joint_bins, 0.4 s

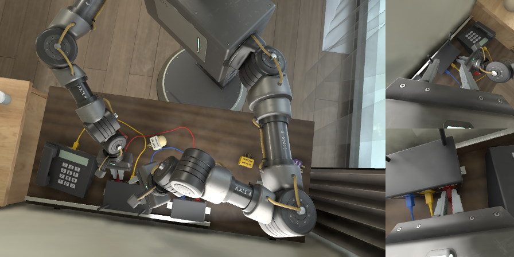R joints 96 -11 -118 75 -41 -14 -40, 606 146 846, 45 35 -82, 61 -79 0, 12. L joints 110 51 -85 124 -76 -8 -39, 551 251 1071, 57 -24 -79, -40 -92 -1, 50. Torso joints 670. Base. Camera 389 315 1919, -9 -9 -99, -72 70 0

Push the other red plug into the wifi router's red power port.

131 132 129 138 123 126 132 0 129 126 128 130 127 128 131 117 128 128 128 128
